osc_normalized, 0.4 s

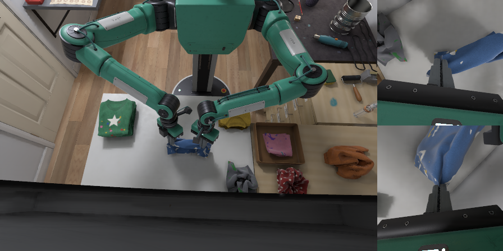R 630 -178 190, 34 -2 -94, 65 72 22, 3. L 636 -34 162, 33 -3 -94, -55 -82 -17, 2. Base. Camera 865 -86 970, -37 -2 -93, -2 100 -1

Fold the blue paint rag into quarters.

[-0.207, 0.003, -0.126, -0.001, 0.005, -0.045, 0.97, -0.191, 0.004, -0.102, 0.000, -0.006, -0.045, 0.99, 0.000, 0.000, 0.000]
